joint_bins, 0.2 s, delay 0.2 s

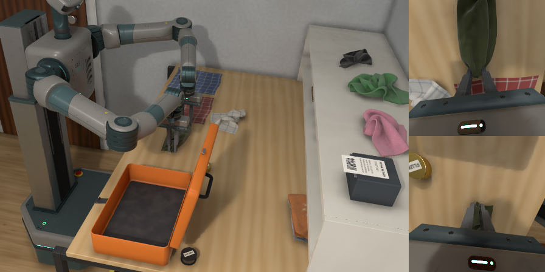R joints 86 31 -92 109 -95 87 -11, 555 -105 15, 0 1 -100, -100 0 0, 16. L joints 96 29 -107 107 91 -75 -13, 568 106 14, 0 0 -100, -100 0 0, 28. Torso joints 590. Base. Camera 875 -1472 1068, -11 81 -57, 98 18 6

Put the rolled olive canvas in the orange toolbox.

128 128 128 128 128 128 128 20 128 128 128 128 128 128 128 44 128 128 128 128
